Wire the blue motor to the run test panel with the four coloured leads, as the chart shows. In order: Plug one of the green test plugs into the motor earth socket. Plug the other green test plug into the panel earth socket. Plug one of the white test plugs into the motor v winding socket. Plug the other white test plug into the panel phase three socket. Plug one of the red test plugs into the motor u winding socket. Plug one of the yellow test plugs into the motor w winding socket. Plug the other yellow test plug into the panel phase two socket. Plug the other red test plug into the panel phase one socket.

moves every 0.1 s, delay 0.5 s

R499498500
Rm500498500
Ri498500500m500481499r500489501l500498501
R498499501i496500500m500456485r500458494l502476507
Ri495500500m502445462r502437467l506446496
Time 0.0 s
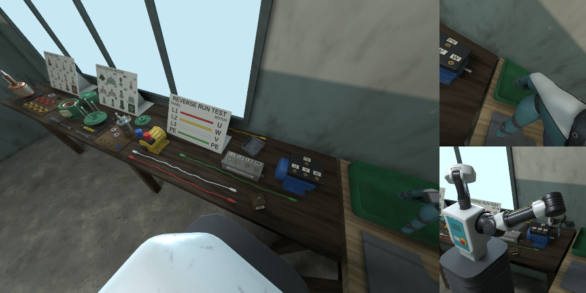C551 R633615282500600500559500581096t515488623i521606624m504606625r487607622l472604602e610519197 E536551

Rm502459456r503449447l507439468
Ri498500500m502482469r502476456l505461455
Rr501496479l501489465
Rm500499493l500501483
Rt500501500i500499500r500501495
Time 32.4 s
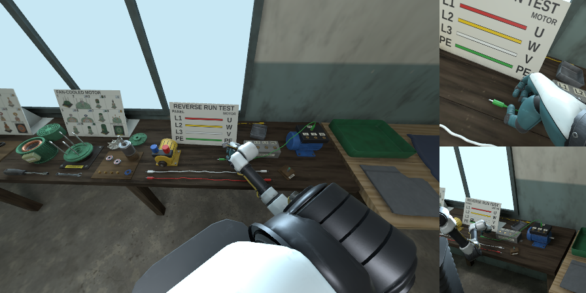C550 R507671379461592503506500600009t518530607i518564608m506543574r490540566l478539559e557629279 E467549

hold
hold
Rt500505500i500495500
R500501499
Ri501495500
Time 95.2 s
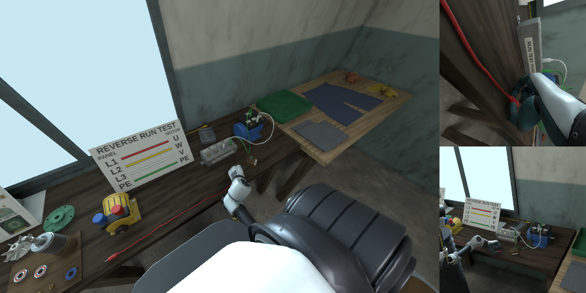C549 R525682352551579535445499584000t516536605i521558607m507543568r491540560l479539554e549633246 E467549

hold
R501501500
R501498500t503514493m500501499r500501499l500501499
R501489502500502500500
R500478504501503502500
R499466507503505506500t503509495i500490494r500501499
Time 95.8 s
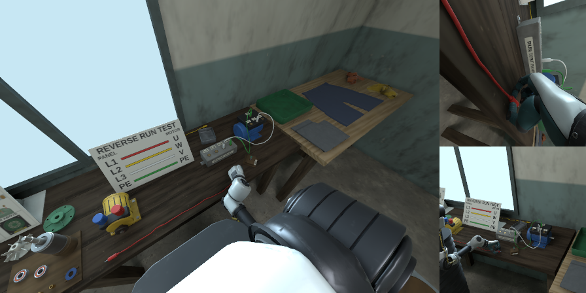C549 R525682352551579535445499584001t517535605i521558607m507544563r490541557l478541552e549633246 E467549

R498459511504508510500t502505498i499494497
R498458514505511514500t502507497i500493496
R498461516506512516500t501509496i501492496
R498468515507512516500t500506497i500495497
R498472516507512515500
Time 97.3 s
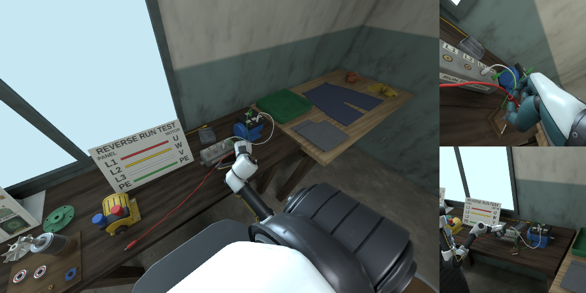C550 R523647369517590539495461592002t519535606i518558607m507545563r490543555l478542551e557632261 E467549

R501470524509512515500
R502469525509513514500
R503471525509512514500
R504473526508512515500
R506478526508512515500
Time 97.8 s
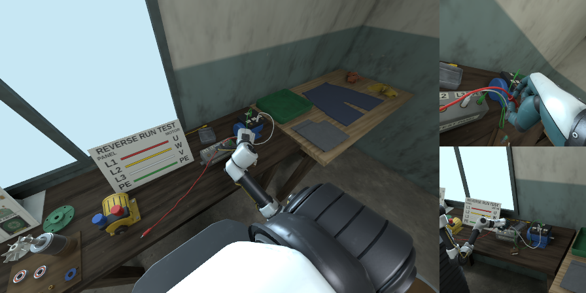C550 R523634379501587550524451584002t519535606i518558607m507545563r490543555l478542551e557631271 E467549

R507481526508512515500
R508487525507511516500
R508491525507511517500
R510496526506510517500
R512502526505510518500
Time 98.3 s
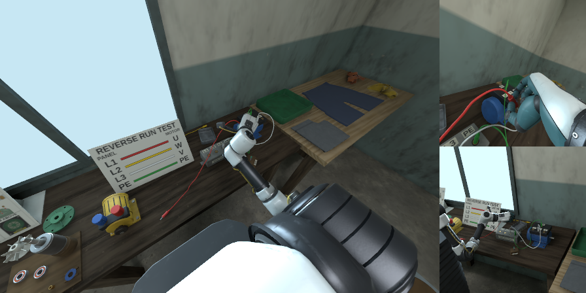C550 R524621393492578562553450569002t519535606i518558607m507545563r490543555l478542551e555629283 E467549

R514507525504510518500
R516512524504510518500t499505497i501494497
R518516523504510518500
R520519522504510518500
R521522520504510518500
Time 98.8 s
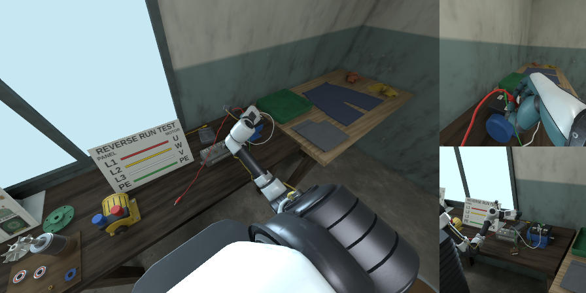C550 R529618406483567572576463553002t519535606i518558607m507545563r490543555l478542551e554625293 E467549

R523526519504510518500t500507497i501493497
R521529515503509515500t500506497i501494497
R515529509502507510500
R506522503501504505500t501507497i502493496
Rt501506498i501494497
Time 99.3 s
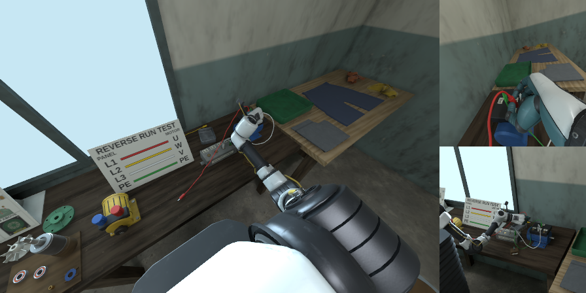C550 R537625417477558579591483539002t518535606i518558607m507545563r490543555l478542551e554623297 E467549

hold
R500498498
hold
R500499499
R499500500504500501500
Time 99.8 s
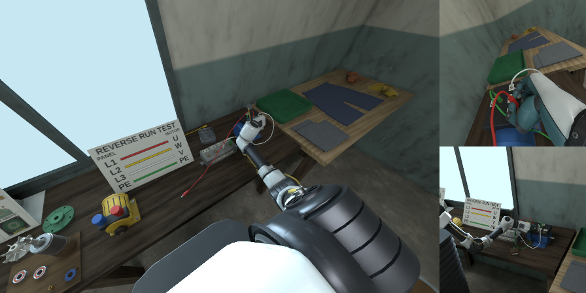C550 R544638423476550583596500527002t518535606i519558608m507545563r490543555l478542551e553622299 E467549

R498502501507500501500
R499505500506500501500
R499504499
R499503499
R499503499
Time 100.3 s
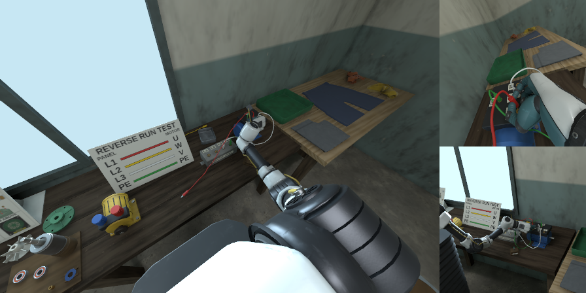C550 R544638423477550583596499527002t518535606i518558608m507545563r490543555l478542551e553622299 E467549

R499503499
R499504499
hold
R500501499
Rt500507497i501492496
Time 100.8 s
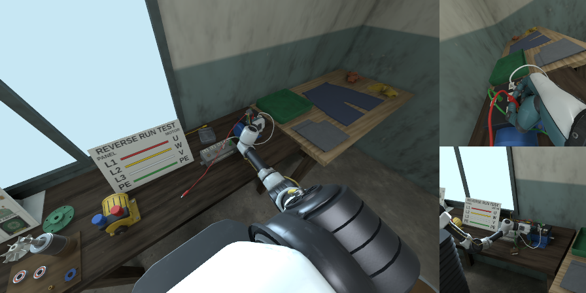C550 R544641423476544586596499527002t518535606i518558608m507545563r490543555l478542551e553623298 E467549

Rt501509496i502491495
Rt501510495i502490494
Rt501512494i503488493
R500500499t501514492i503486491
R500502499t500512493i500488493
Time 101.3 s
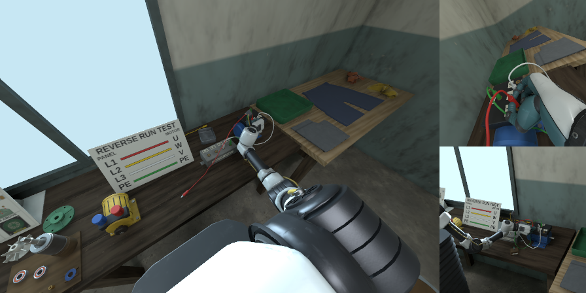C550 R544642423476544587596499527002t518535606i518558608m507545563r490543555l478542551e552623298 E467549

R501502499t500514492i497489493
Rt501514492i500488492
R501502499500500500500
hold
hold
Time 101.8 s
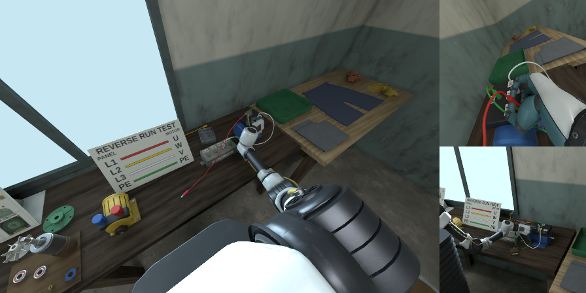C550 R544642423476544586596499527001t518535606i522557607m507545563r490543555l478542551e552623298 E467549

hold
R498500498t502517490i502485490
R497502498t503522486i503480486
R497506497i504480485
R497510497t503523485i505478484
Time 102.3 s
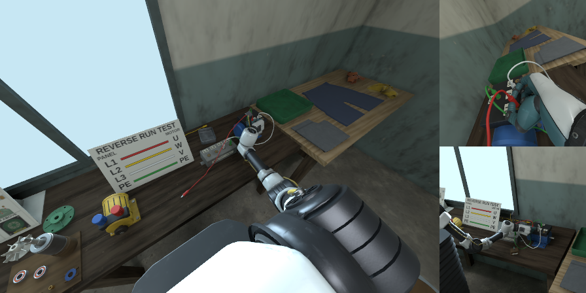C550 R544643423476544587596499528001t518535606i520557607m507545563r490543555l478542551e552623298 E467549

R496514497
R496515497t502522486
R496513497i505477483
R496515496
hold
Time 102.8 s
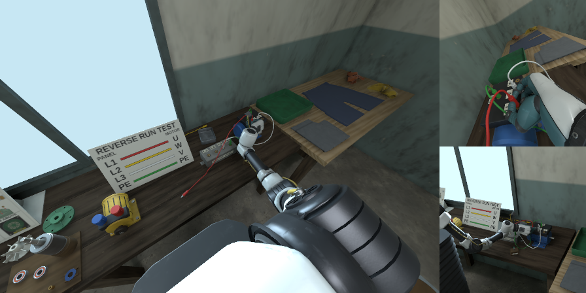C550 R543644423476543587596498528000t519536605i519558608m507545563r490543555l478542551e551623298 E467549

R496513496t500516491i503481488
R499508497t499505498i501492497
R501503497t499498500i499500500
R502501498t499496502i499502500
R502499499t499495501i499503499
